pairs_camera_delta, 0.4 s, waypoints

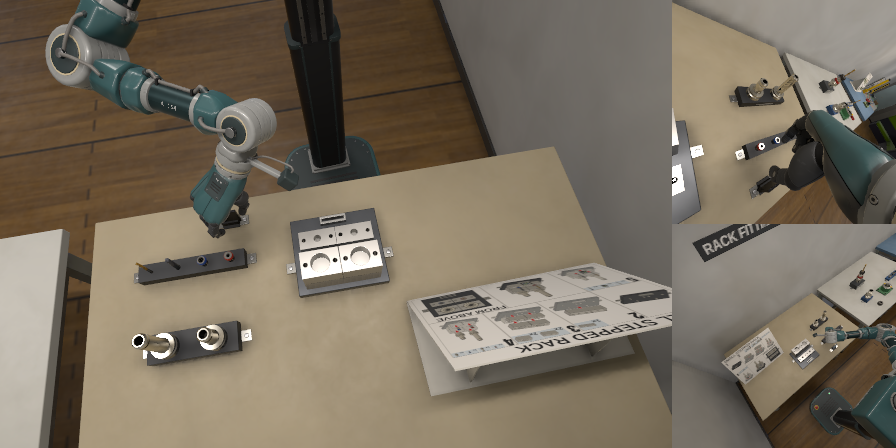R -201 -6 762, -5 32 95, -64 71 -27, 25, tips 15 19 124, 15 74 125, 6 43 74, -10 40 66, -22 39 60. Base. Camera 869, -5 -37 -93

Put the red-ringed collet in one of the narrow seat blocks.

position x=+0 y=+0 z=+0 grip=-1 thumb thumb_x=+0 thumb_y=+0 thumb_z=+0 index index_x=+0 index_y=-1 index_z=+0 middle middle_x=+0 middle_y=+0 middle_z=+0 ring ring_x=+0 ring_y=-1 ring_z=+0 little little_x=+0 little_y=+0 little_z=+0 | base forward=-14 left=+4 turn_left=-4.3
